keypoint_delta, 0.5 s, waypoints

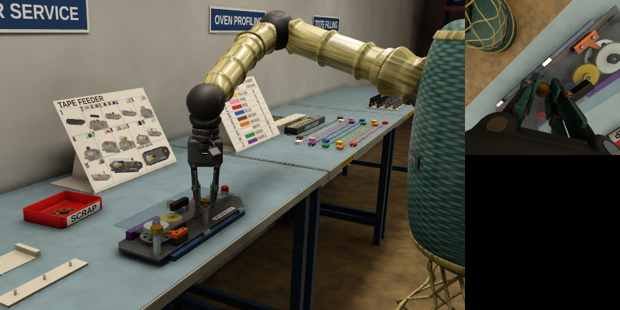R -58 397 1103, 0 100 0, -100 0 -4, 22. Base. Camera 488, 0 25 97, 100 -2 0

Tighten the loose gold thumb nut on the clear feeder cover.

R501500500497500539502500460 B500500500
